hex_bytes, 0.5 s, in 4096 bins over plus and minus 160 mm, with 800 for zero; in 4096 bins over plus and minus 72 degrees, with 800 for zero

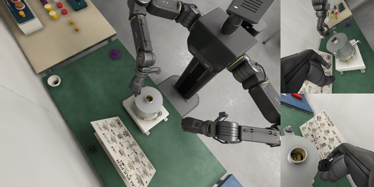R 43 793 315, 0 100 1, -40 1 -92, 20, tips 13 16 105, 12 60 105, 5 37 53, -8 35 47, -18 35 43. L 277 742 131, 0 100 0, 92 0 -40, 12, tips 13 -22 105, 13 -57 105, 5 -37 62, -9 -34 55, -18 -32 50. Base. Camera 1844, 7 93 36, 100 -7 0

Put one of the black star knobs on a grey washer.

D6098B697800800800F258008008008008008008008008008008008008008008007FC809802800800800DCC800800800800800800800800800800800800800800800800800800
